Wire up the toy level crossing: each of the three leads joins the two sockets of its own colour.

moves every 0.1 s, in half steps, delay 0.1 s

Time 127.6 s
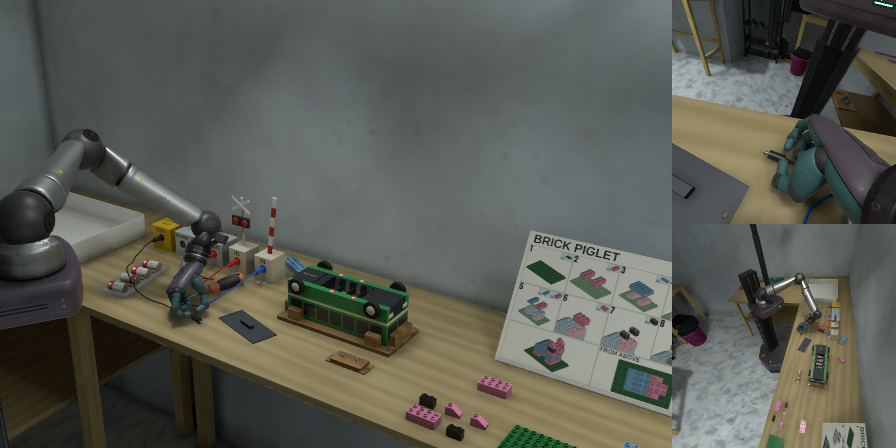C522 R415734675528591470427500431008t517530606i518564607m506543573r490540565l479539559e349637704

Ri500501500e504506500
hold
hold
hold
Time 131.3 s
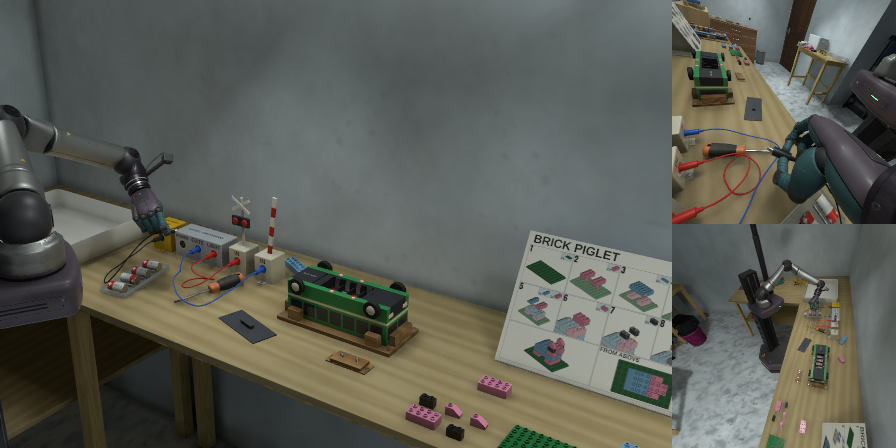C522 R389700729541591499534483407002t518535605i519558607m506545562r490543555l478542550e307621692

R446556609494438497500t501508496i501491495m500500501l500499501
R458578601494438495500
R472596588494438495500t501511494i502489493r500500501
R487606569494442495500t502513493i503487492
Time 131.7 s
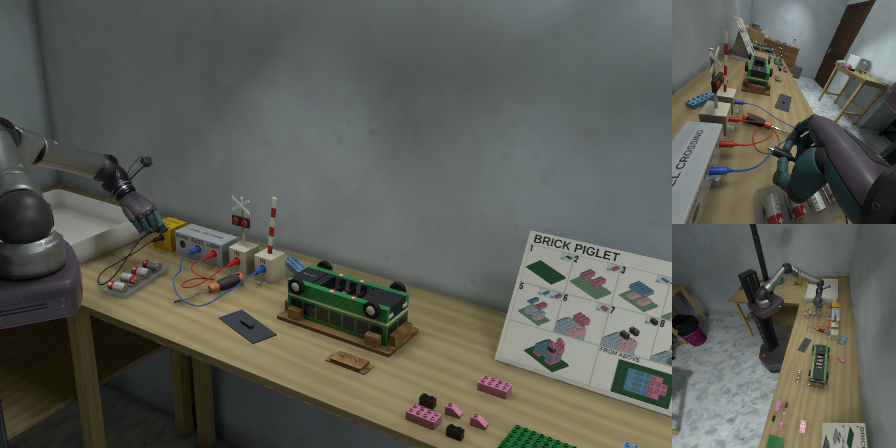C522 R381711747542590509562479425002t518535605i519558607m506545562r490543555l478542551e303630692

R499606552494448495500t502515491i503485491
R505586535496458498500t502517489i504483489
R506564519498470498500t502519488i504482488
R505534509500482500500
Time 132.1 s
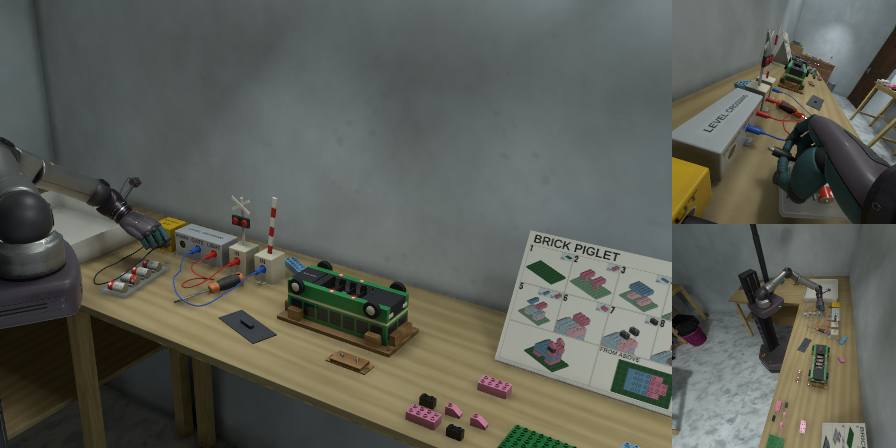C522 R381725754540590516577476441001t519535605i519557606m506545562r490543556l478542551e301641693

Rt502520489i504480488r500500499
R500504500t501516492i503484491m500500499l500501499
Rt501512495i502487494r499501498
R500500498t501510495i502490494
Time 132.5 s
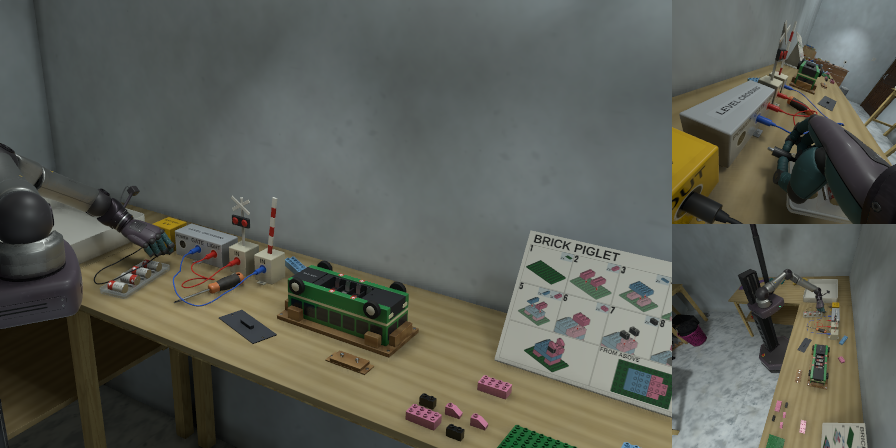C522 R382728755539590518581476446001t518535606i521557608m506545562r490544555l477542550e301642693

Ri500490494r499500500
Ri498490494m500500501r500499501l501500501
hold
hold
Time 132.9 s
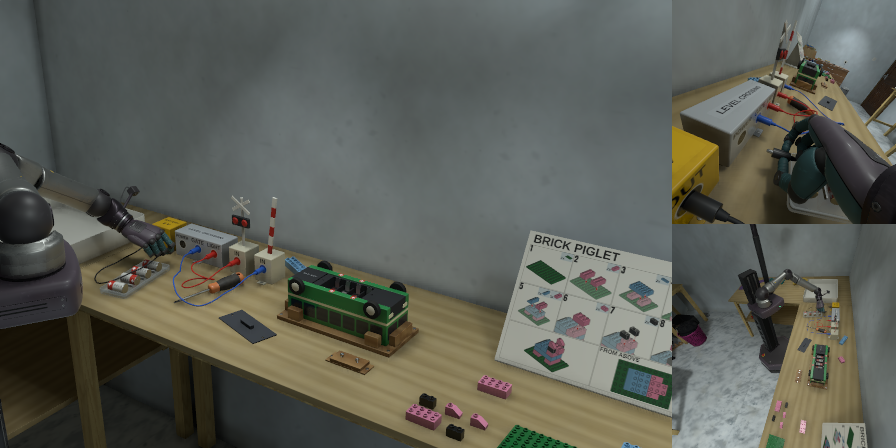C522 R382728755539590518581476446002t518534606i518557607m506545562r489543555l478542550e301642693

R502498498
hold
hold
R507498507
R513498515500502500500
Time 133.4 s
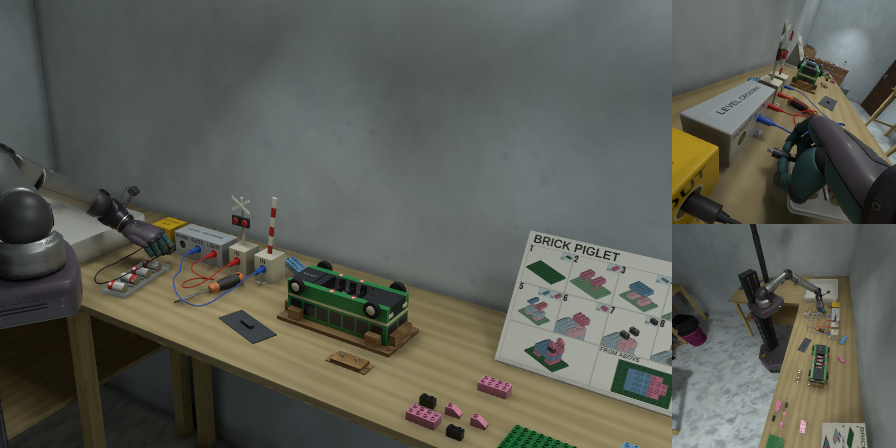C522 R382728755539590518581476446002t518534606i518557607m506545562r490543556l478542551e301642693

R523498530
R530498539498504500500
R530498539
R525498532500504500500
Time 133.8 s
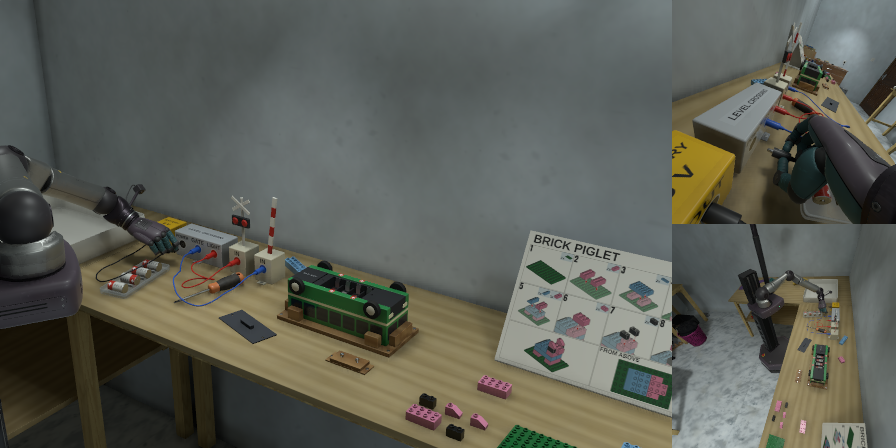C522 R386728760540590517580475445002t518534606i518557607m506545562r490543556l478542551e308645696

R518498524
R512498517
R509498513
R507498509
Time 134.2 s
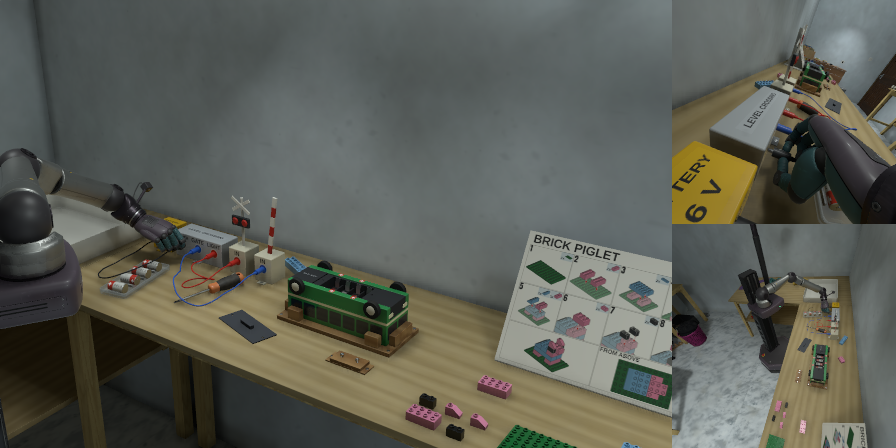C522 R388728764540590516579475444002t517534606i518557607m506545562r490543556l478542551e312647698

Rt503512494i502489494
Rt503514492i503487492
Rt504517491i504485491
Rt504519489i504483489
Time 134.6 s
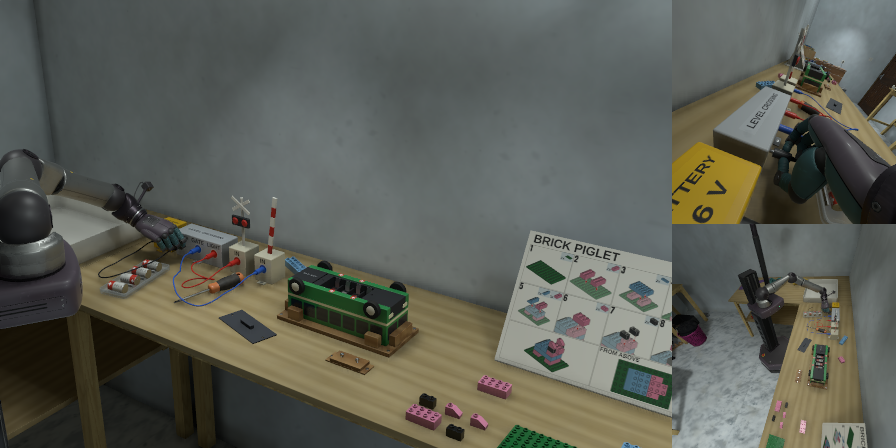C522 R389728764540590517579475444002t517535606i518557607m506545562r490543556l478542551e313647698

Rt504521487i504481487
Rt505523485i505479485
R504498502t505523486
R503496506
R505496511
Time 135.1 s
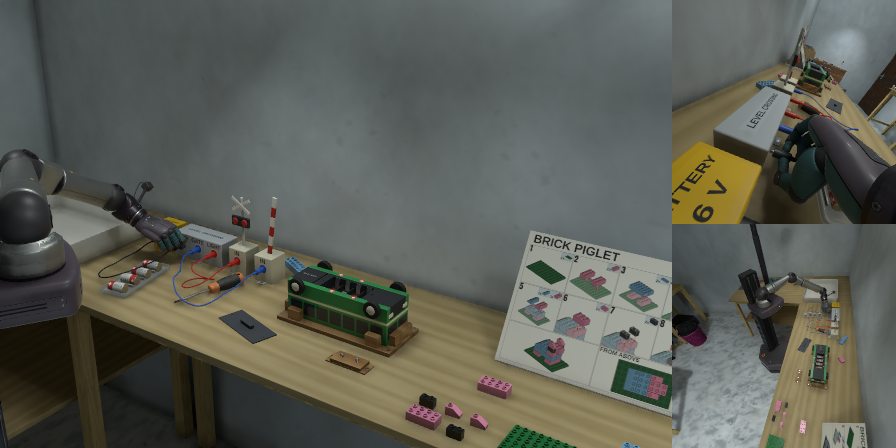C522 R389728765540590517579475444001t517535606i519557607m506545562r490543556l478542551e313647699

R509494515
R510494517
R510494519
R508496517
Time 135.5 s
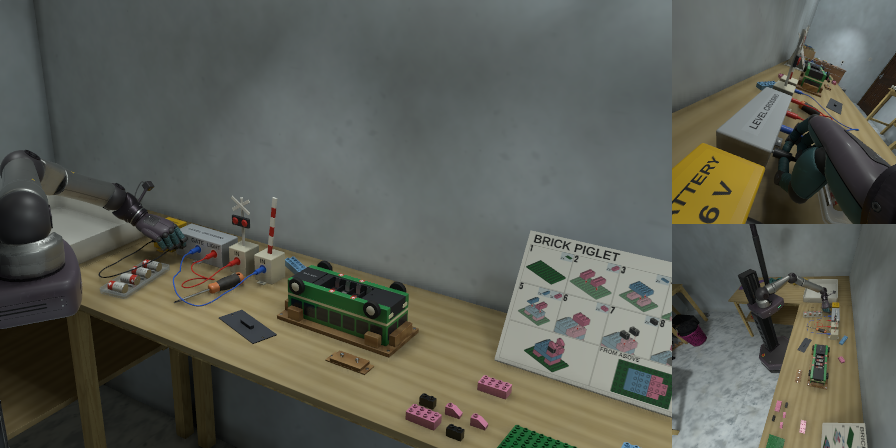C522 R389728766540590516579475443001t517535606i518557608m506545562r490543556l478542551e315648699

hold
Rt504522485
hold
hold
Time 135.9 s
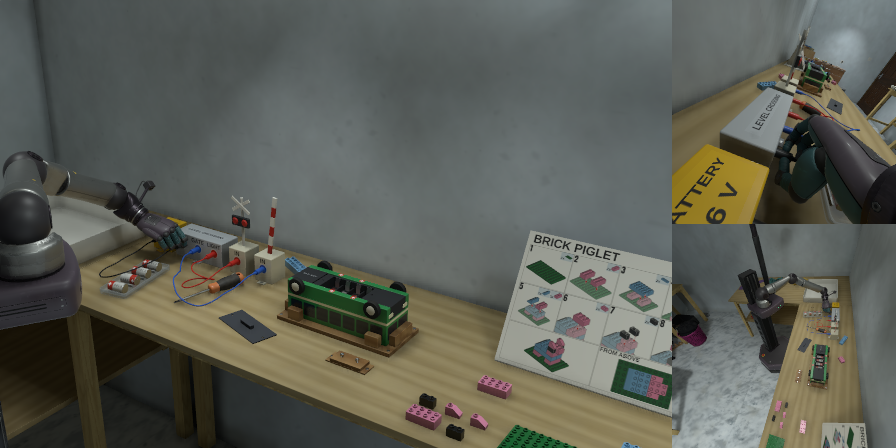C522 R389728766540590516578475443001t515536605i518558608m506545562r490543556l478542551e315648699

R507494513
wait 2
R503494506
R500496502
R498496498
R495496493
R495496493
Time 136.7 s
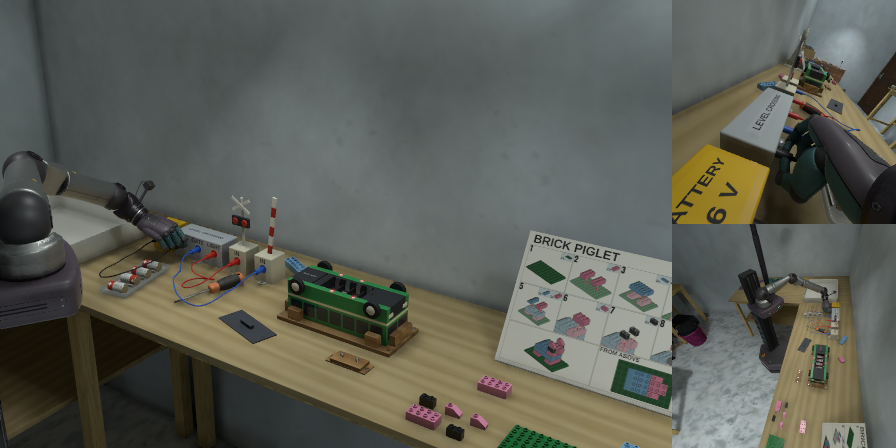C522 R389728766540590517579475443001t516536606i518557608m506545562r490543556l478542551e314648699

hold
hold
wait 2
Re504490500
R496496496
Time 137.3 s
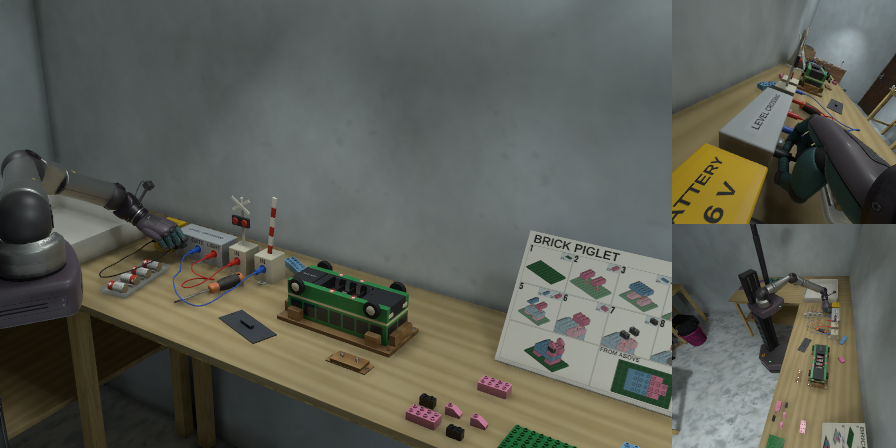C522 R389728766540590516579475444001t517536606i518557608m506545562r490543556l478542551e314647699

hold
Rt503521487i505479485
R496496498t501511494i502489494
R498496498t500499500i500499500
R498496500t500498500i500502500
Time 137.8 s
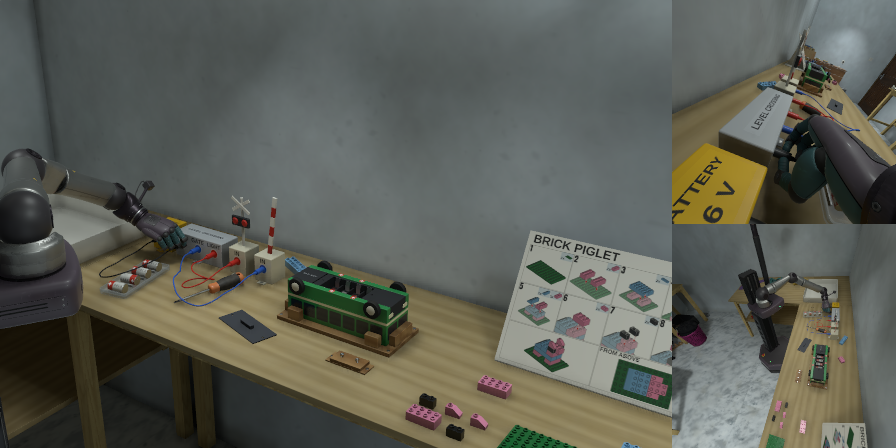C522 R389728766540590516579475444001t517535606i518557608m506545562r490543556l478542551e314647699

Rt500496501i500504500
Rt500491501i499510499m500499503r500498502l500498502
Rt500492500i499510498m500498507r500499504l500499502
R499492494t500496499i499505499m500498507r500497504l501498505
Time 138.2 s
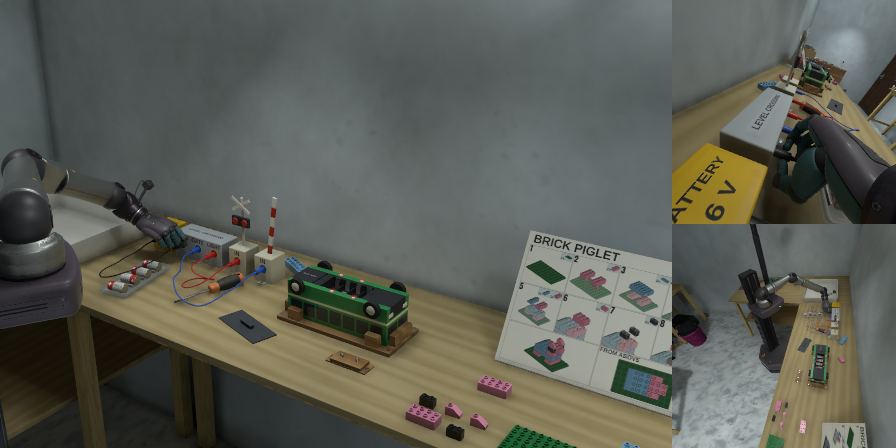C522 R389727766540590517579476444015t517526607i517568608m506544566r490542558l478541552e314647699

R497482490m500500507r500499506l501499503
R492464483m500500505r500500504l501498504
R484446474t500501500i500499500r500500504e512406497
R475432464l501499503e499388486
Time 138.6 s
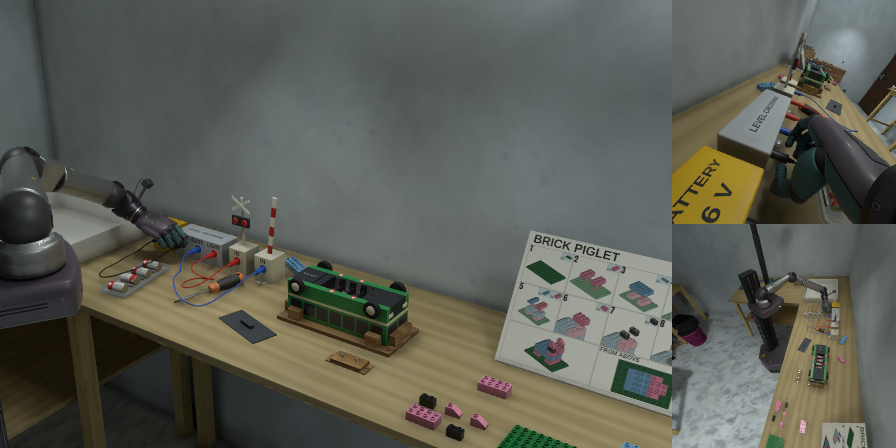C522 R388725765540590517579476444015t517526606i517568607m506543573r490541563l478539557e312642698

R468422451r500500502
R458420438
R451422427r500500501l500501501e453400449
R447424421
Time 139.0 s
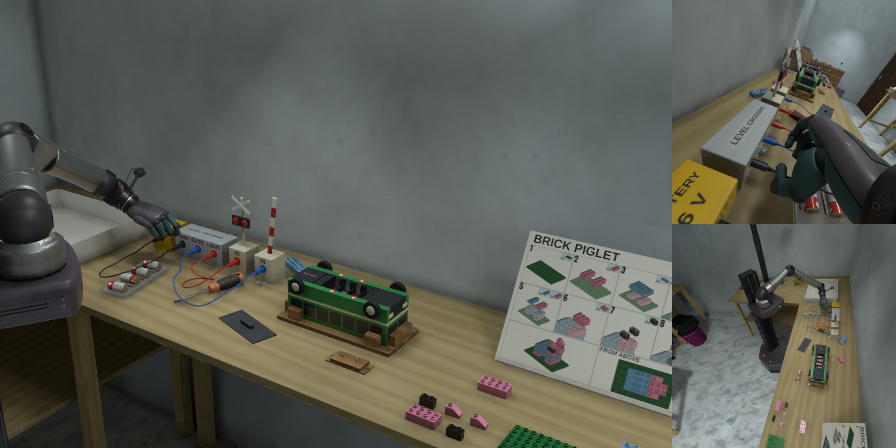C522 R383713758540590517579476444014t517526606i517568607m506543574r490540566l479538559e308623693

R449430421
R458442432
R469456447
R481472466
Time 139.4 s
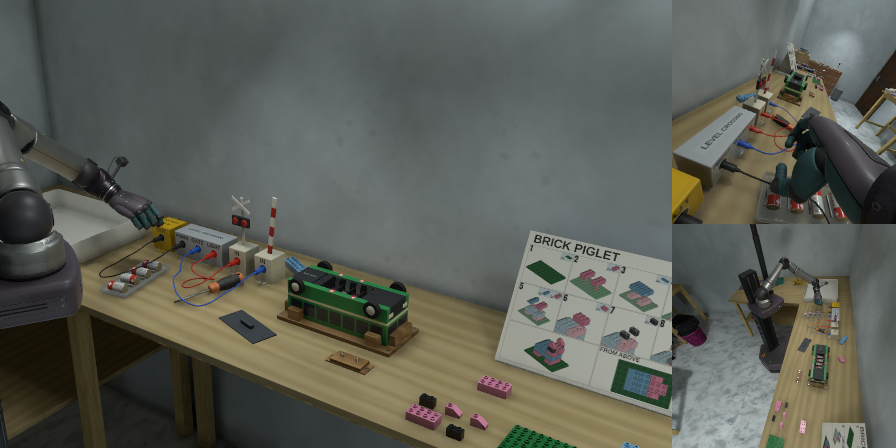C522 R375702745540590517579476444014t517527606i517568607m506543574r490540566l479539560e302611684

hold
hold
hold
hold
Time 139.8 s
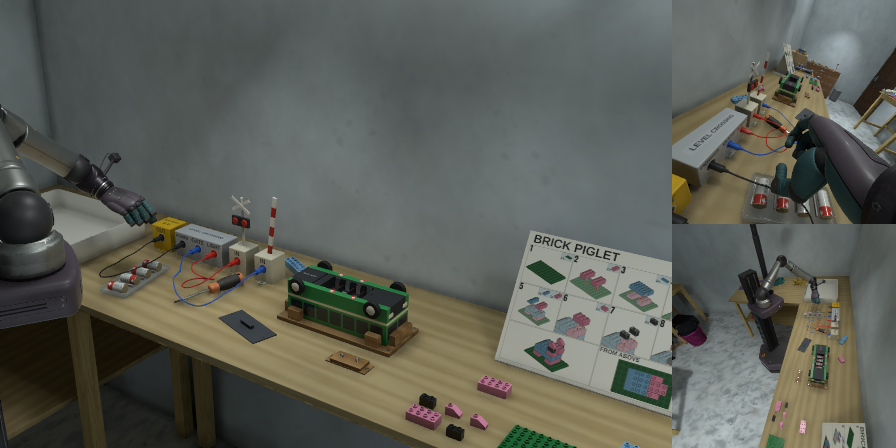C522 R374700743540590517579476444014t517527606i517568607m506543574r490540566l479539560e301609683

hold
R500498498
hold
hold
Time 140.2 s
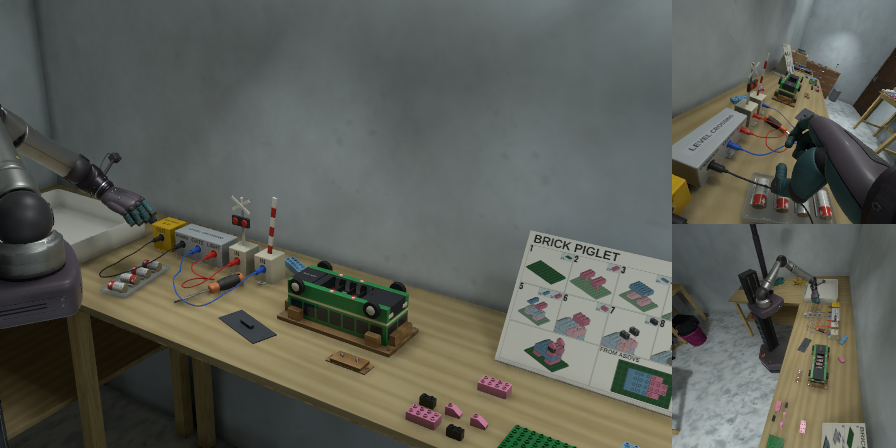C522 R374700743540590517579475444014t517527606i517568607m506543574r490540566l479539560e301609683

hold
hold
hold
hold
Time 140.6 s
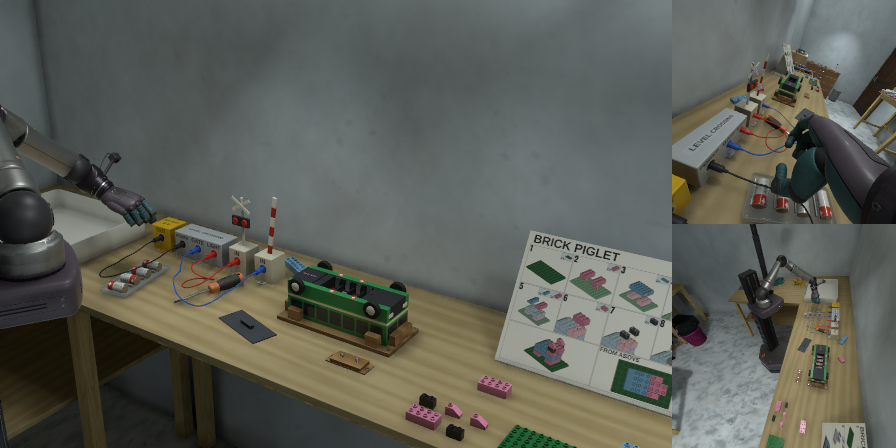C522 R374700743540590517579475444014t517527606i517568607m506543574r490540566l479539560e301609683

done
